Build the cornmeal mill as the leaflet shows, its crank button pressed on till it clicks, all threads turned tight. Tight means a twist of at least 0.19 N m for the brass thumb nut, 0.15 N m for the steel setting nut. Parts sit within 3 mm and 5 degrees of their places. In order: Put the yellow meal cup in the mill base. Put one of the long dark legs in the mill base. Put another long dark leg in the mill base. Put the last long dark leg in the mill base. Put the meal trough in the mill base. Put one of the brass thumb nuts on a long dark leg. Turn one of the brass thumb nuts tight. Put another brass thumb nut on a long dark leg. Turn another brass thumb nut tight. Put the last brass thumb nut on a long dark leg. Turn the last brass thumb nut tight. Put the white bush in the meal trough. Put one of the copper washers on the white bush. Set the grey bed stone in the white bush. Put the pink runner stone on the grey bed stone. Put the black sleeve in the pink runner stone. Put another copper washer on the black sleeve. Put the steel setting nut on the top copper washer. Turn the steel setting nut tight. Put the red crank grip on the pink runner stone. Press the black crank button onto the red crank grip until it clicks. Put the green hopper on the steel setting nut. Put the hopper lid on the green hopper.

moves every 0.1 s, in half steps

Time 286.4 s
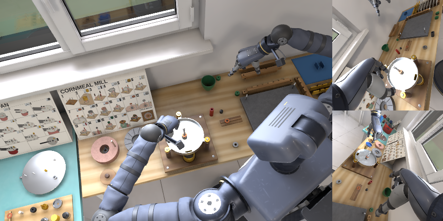C561 R562740425500600500400500496072t515488623i516606624m506544574r490540566l479539560e661710414 L486762368500600500454500411031t515485624i515422625m506456575r490460566l479461560e438721277

R499498499 L499500499 B500500563
B500500567
B500500572
R499500498 B500500576
B500500579
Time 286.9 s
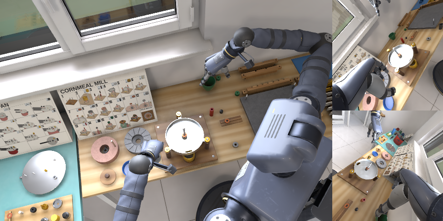C561 R530739418500600500405500470072t515488623i516606624m506544574r490540566l479539560e629710433 L472762343500600500478500402031t515485624i515422625m506456575r490460566l479461560e449721242

B500500580
B500500582
B500500583
B500500583
B500500582
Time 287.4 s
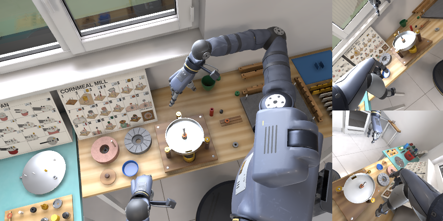C561 R497739398500600500419500442072t515488623i516606624m506544574r490540566l479539560e586710443 L464762309500600500510500400031t515485624i515422625m506456575r490460566l479461560e474721206

B500500580
B500500578
B500500575
B500500571
B500500566
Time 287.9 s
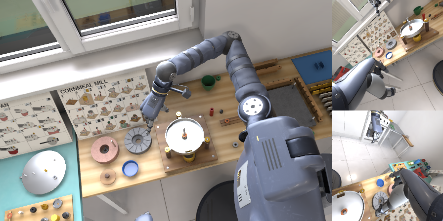C561 R472739372500600500439500421072t515488623i516606624m506544574r490540566l479539560e545710441 L467762277500600500538500407031t515485624i515422625m506456575r490460566l479461560e506721182

B500500561
B501500555
R502500502 B501500549
B500500542
B499500536
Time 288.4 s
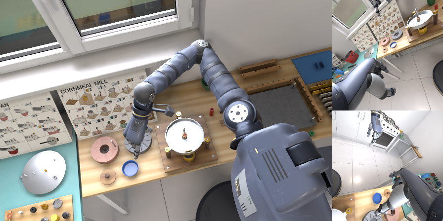C561 R460740350500600500456500410072t515488623i516606624m506544574r490540566l479539560e518710432 L474763256500600500556500417031t515485624i515422625m506456575r490460566l479461560e532721170

B500500528
L501500503 B500500520
R499500502 B500500512
R500500504 B501500505
R501500503 L499498502 B507500501
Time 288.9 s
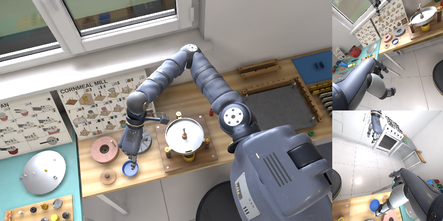C561 R457739342500600500462500407072t515488623i516606624m506544574r490540566l479539560e509710428 L477763250500600500561500421031t515485624i515422625m506456575r490460566l479461560e541722168

B519500500
B533500500
B545500500
B553500500
B558500501
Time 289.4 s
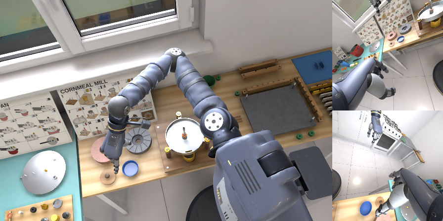C561 R438739338500600500462500407072t515488623i516606624m506544574r490540566l479539560e491710424 L459762246500600500561500421031t515485624i515422625m506456575r490460566l479461560e522721164

B561500501
B560500500
B555500500
B547500500
B537500500
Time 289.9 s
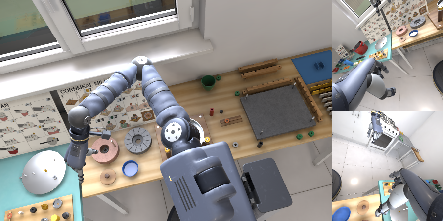C561 R408740331500600500463500407072t515488623i516606624m506544574r490540566l479539560e460710417 L428763239500600500562500421031t515485624i515422625m506456575r490460566l479461560e492721157

B524500500
B510500500
B502500496
B499500488
B499500478
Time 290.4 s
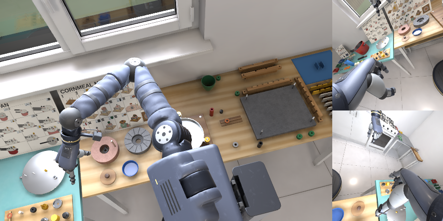C561 R403739331500600500461500408072t515488623i516606624m506544574r490540566l479539560e456710416 L422762239500600500560500420031t515485624i515422625m506456575r490460566l479461560e484721156

R497502503 B500500468
L497502503 B500500460
B500500452
R504498501 B500500445
R504498501 B500500438
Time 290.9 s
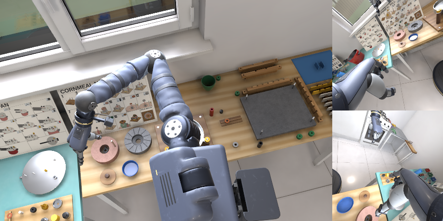C561 R411739350500600500447500415072t515488623i516606624m506544574r490540566l479539560e477710425 L415763255500600500547500412031t515485624i515422625m506456575r490460566l479461560e463722163

L500500502 B500500433
R500500502 B500500428
B500500424
R502500500500502500500 B500500421
B500500420
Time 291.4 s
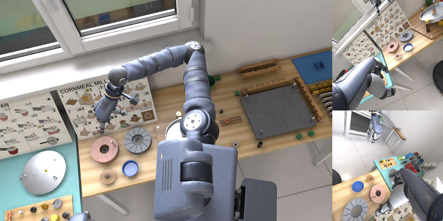C561 R432739377500600500425500434072t515488623i516606624m506544574r490540566l479539560e516710431 L409763285500600500521500402031t515485624i515422625m506456575r490460566l479461560e430722184

R502500500 B500500419
B500500420
B500500421
B500500424
B500500428
